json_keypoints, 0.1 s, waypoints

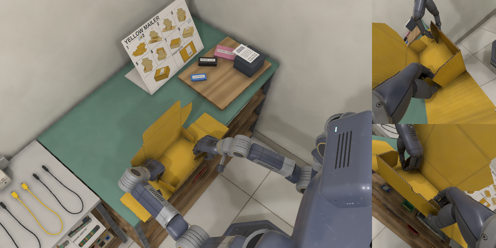R 471 -84 829, 14 3 -99, 98 17 14, 19, tips 15 30 124, 21 70 125, 4 57 125, -12 59 122, -28 91 109. L 568 102 797, 9 -2 -100, -3 100 -2, 0, tips 16 -46 122, 21 -60 124, 4 -60 125, -12 -60 121, -28 -60 109. Base. Camera 148 424 2039, 33 -41 -85, -78 -63 0
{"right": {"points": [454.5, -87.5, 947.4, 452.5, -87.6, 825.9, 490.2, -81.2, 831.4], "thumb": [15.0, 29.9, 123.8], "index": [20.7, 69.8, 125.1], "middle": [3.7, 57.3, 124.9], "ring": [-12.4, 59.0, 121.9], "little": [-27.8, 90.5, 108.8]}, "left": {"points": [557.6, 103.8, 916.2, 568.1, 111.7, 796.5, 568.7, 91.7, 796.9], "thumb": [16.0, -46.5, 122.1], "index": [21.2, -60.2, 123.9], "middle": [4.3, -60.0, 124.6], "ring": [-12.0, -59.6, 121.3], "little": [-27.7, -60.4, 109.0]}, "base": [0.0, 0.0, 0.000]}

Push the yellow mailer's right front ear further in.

{"right": {"points": [454.4, -86.0, 947.0, 461.1, -84.7, 826.7, 480.6, -81.2, 829.5], "thumb": [16.0, 38.6, 121.6], "index": [20.6, 64.8, 124.1], "middle": [4.7, 52.3, 122.9], "ring": [-12.4, 59.5, 122.0], "little": [-27.3, 90.6, 108.9]}, "left": {"points": [557.7, 104.4, 906.5, 568.2, 113.9, 786.9, 568.7, 93.9, 787.0], "thumb": [16.5, -54.6, 119.0], "index": [20.8, -56.3, 123.3], "middle": [4.3, -58.1, 124.0], "ring": [-12.8, -58.8, 120.7], "little": [-27.0, -61.2, 108.9]}, "base": [0.2, -0.1, 0.000]}
